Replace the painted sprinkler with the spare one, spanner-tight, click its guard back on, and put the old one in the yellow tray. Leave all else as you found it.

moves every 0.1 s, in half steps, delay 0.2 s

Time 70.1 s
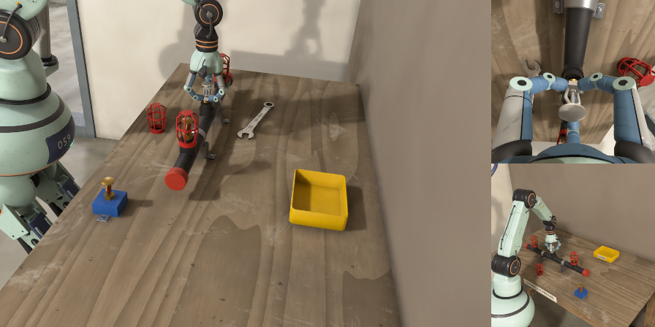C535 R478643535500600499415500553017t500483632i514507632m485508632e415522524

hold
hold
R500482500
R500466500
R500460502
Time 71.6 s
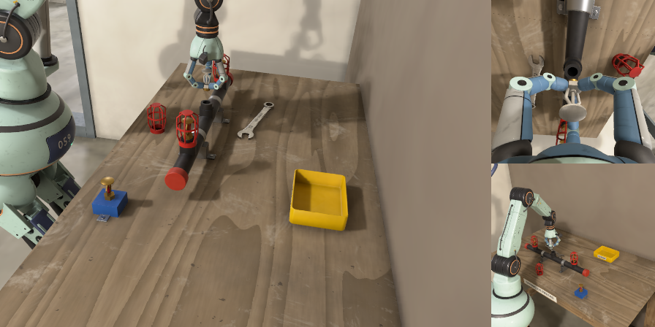C535 R478634536500600500415500553017t500483632i514508632m485508632e410519524

B505525500
B504520500
B502513500
hold
hold
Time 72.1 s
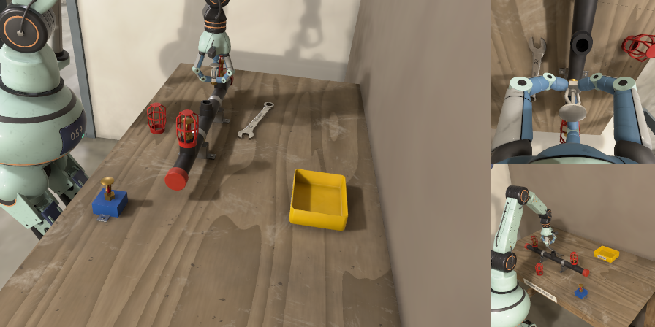C535 R483635549500600499415500553017t500483632i514508632m485508632e415519537

hold
hold
hold
hold
hold
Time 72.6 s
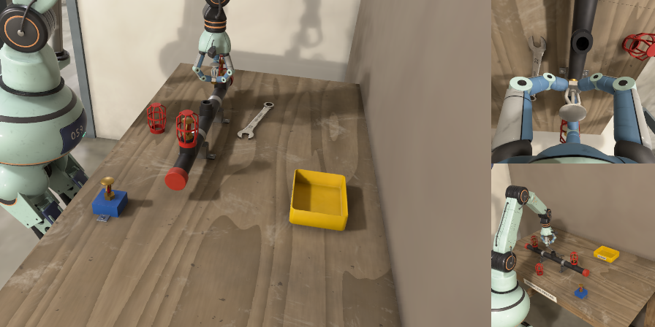C535 R482634549500600499415500553017t500483632i514508632m485508632e415519537

hold
B502497500
B505490500
B508482500
B511476500
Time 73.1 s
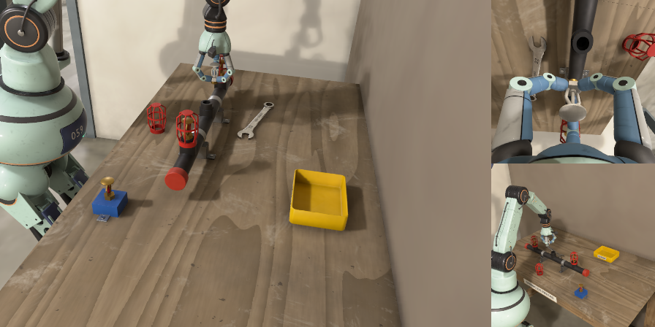C535 R482634548500600499415501553017t500483632i514508632m485508632e415519537

B514471500
B515469500
B515469500
B513472500
B511477500
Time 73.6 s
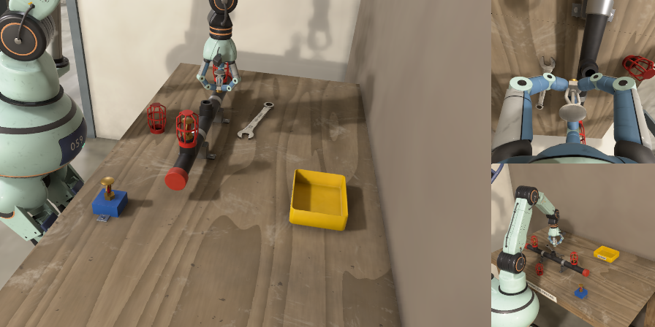C535 R488634530500600499415500553017t500483632i514508632m485508632e420519519

B508484500
Ri491498496 B504492500
hold
hold
hold
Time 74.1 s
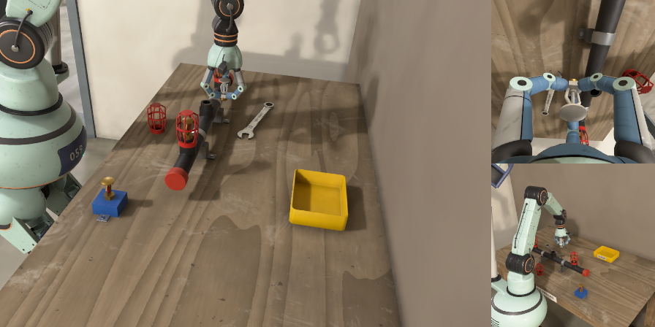C535 R490634522500600500415500553017t500483632i514508632m485508632e423519511

hold
hold
hold
hold
R514498485500512494500
R529496466501524488500
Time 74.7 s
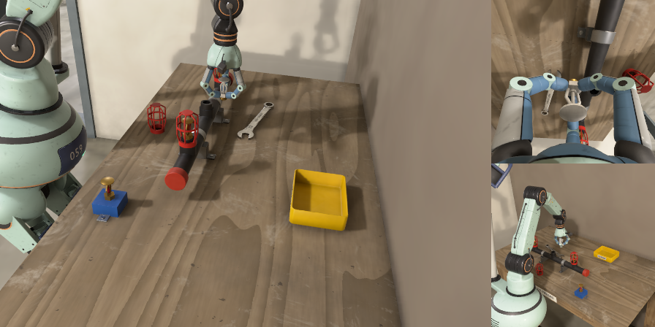C535 R490634523500600499415500553017t500483632i514508632m485508633e423519511

R545500447503536480500
R558504436504546476500
R564510430505552474500
R568516427505554474500
R569520425506554477500
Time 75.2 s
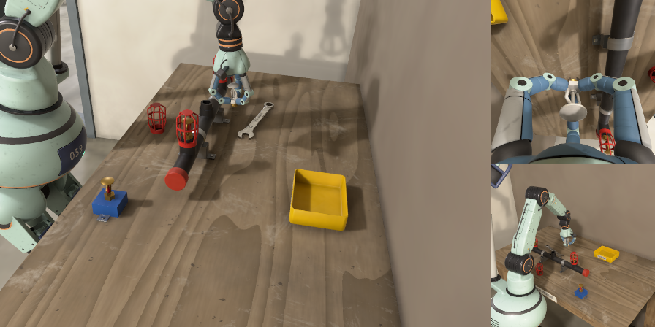C535 R502635510515599499436510576017t500483632i514508632m485508633e425520506

R569522425509554480500
R569524425510554484500
R568524427512554486500
R570526427513554491500
R570530427516554496500
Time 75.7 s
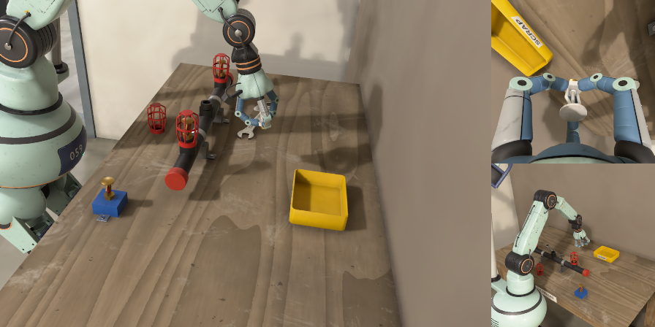C535 R521640490531595495484511598017t500483632i514508632m485508633e435529499

R568532429516552500500
R568534429515554504500
R567536431515552506500
R564538436514550508500
R551536447513542507500
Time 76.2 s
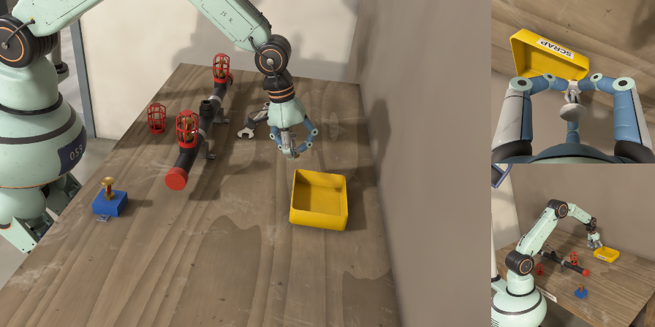C535 R540649470528596493535497594017t500483632i514508632m485508633e450551489

R537530460509532504500
R522516477506518501500
R510506492502508500500
hold
R500502500
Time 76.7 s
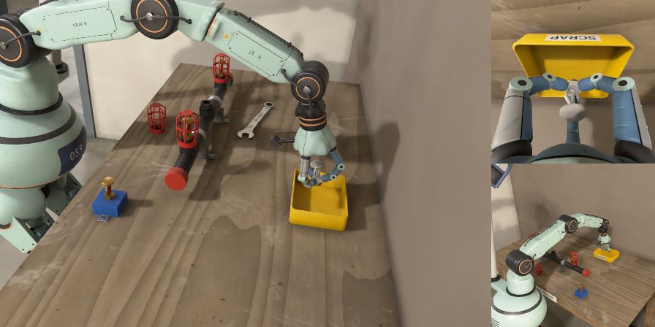C535 R550657459520598495561492578017t500483632i514508632m485508633e458571484

hold
R500500498
hold
hold
R506522500
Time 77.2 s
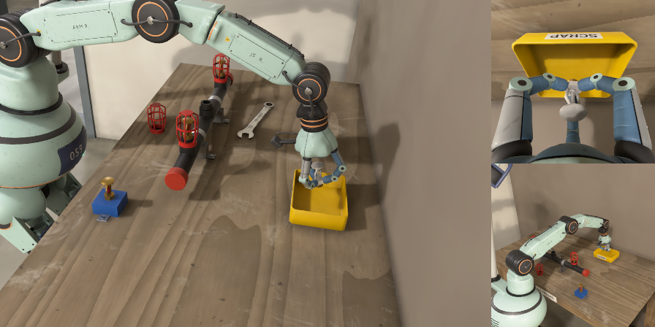C535 R551657459520598495562492578017t500483632i514508632m485508633e458572484

R513544499
R511558499
R504556499
R500542500t500504498i493497496m508494494
R500524500t500503498i495498497m507495495
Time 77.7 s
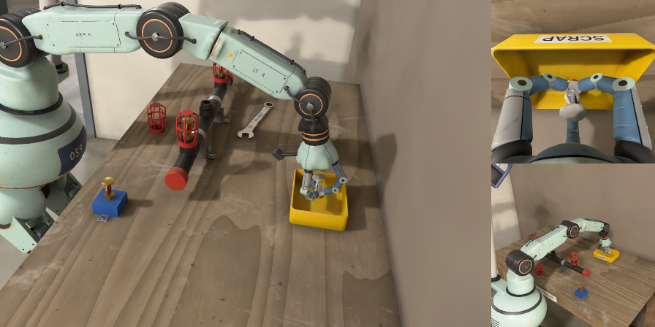C535 R553667459520598495562492578017t500483632i514508632m485508633e460580483

R500512500
hold
Rt500504498i494498497m508495494
Rt500505498i493498497m509495494
Rt500504498i495498497m507496495
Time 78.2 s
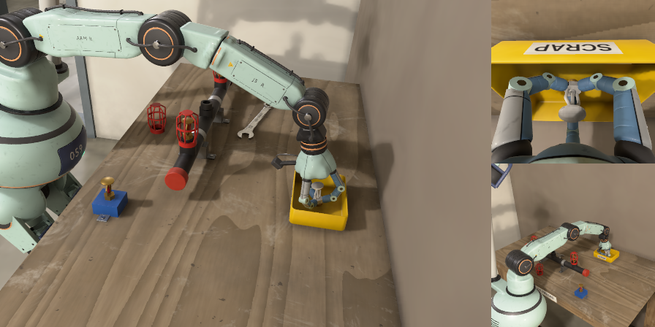C535 R553671459520598495562491578018t500483632i514508632m485508632e460584483

Rt500501499i498499499m503498498
R500500500t500499500i501500500m499500500
Rt500496500i503502500m497501500
R500496500t500495500i504503500m496502500
R500492500t500487502i512507500m489507500
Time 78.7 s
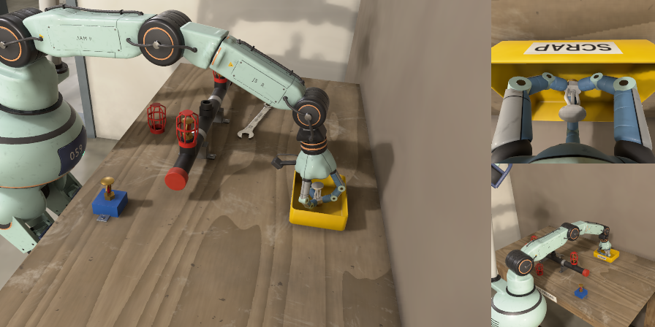C535 R553671459520598495562492578021t500481632i515509632m483509633e460584483

R500486500t500491501i509505501m491506500
R500482500m494504500
R500476500
R500464500
R498450500
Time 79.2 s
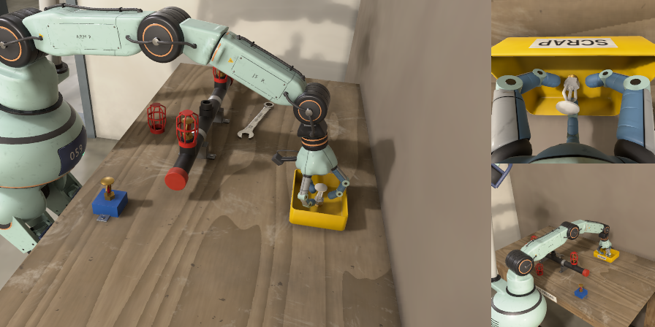C535 R553667459520598495562492578043t500470633i525514633m474514632e460581483

R492442500
R482440499500498502500m501500500
R454450494499494504500
R426460491499490504500
R405470490500488506500
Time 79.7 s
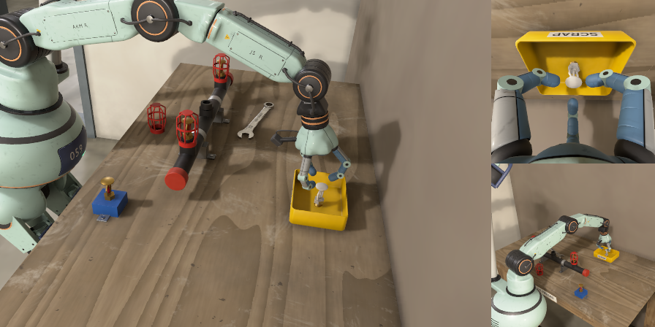C535 R550654458520598494561492579043t500470633i525515633m474515632e458571484

R397478490500488508500
R395484490499488506500
R394486487499486506500
R393490489500486508500
R395492490500488508500
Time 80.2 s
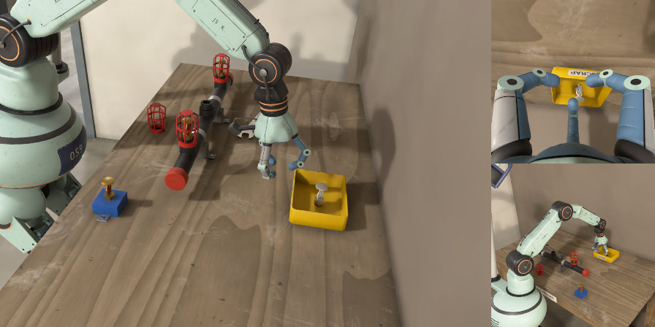C535 R520647455516599496551496586043t500470633i525515633m475514632e441539483

R391494489500488508500
R391496489500488508500
R393498489500488508500
R396498488500488506500
R396498488500486506500
